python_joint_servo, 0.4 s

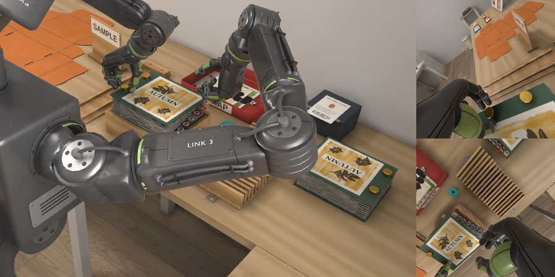R joints 119 57 -100 102 127 -83 133, 433 -157 1021, -6 89 -46, 3 -46 -89, 21, tips 15 29 124, 24 64 125, 6 65 125, -10 40 66, -21 39 60. L joints 121 4 -120 91 117 -103 169, 423 75 914, -1 0 -100, 14 -99 0, 26, tips 15 -26 124, 24 -68 125, 6 -67 125, -10 -40 66, -21 -39 59. Torso joints 302. Base. Camera -381 -716 1632, 66 43 -62, 59 -80 7
right.servo_j([2.069, 0.986, -1.752, 1.781, 2.215, -1.444, 2.315])
right.gripper.move(0.021)
right.move_thumb(0.015, 0.029, 0.124)
right.move_index(0.024, 0.064, 0.125)
right.move_middle(0.006, 0.065, 0.125)
right.move_ring(-0.010, 0.040, 0.066)
right.move_little(-0.021, 0.039, 0.060)
left.servo_j([2.117, 0.070, -2.092, 1.580, 2.049, -1.794, 2.952])
left.gripper.move(0.026)
left.move_thumb(0.015, -0.026, 0.124)
left.move_index(0.024, -0.068, 0.125)
left.move_middle(0.006, -0.067, 0.125)
left.move_ring(-0.010, -0.040, 0.066)
left.move_little(-0.021, -0.039, 0.059)
torso.move(0.302)
base.move(0.000, 0.000, 0.000)

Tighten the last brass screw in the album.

right.gripper.move(0.020)
right.move_middle(0.007, 0.065, 0.125)
right.move_ring(-0.010, 0.040, 0.065)
left.servo_j([2.122, 0.076, -2.086, 1.599, 2.032, -1.783, 2.939])
left.gripper.move(0.012)
left.move_thumb(0.015, -0.034, 0.124)
left.move_index(0.024, -0.061, 0.125)
left.move_middle(0.006, -0.060, 0.125)
